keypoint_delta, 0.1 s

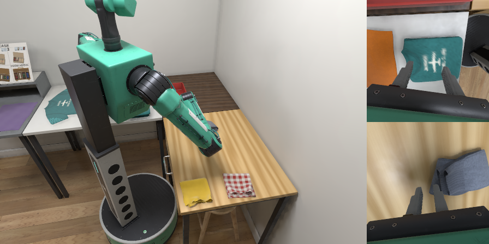R 57 885 1111, 18 98 3, 97 -18 16, 22. L -304 728 1384, 0 100 2, -4 2 -100, 59. Base. Camera 1739, 0 62 79, 100 1 0

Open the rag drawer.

R498481500490500498490504498 L534509451501502510511496509 B500500500
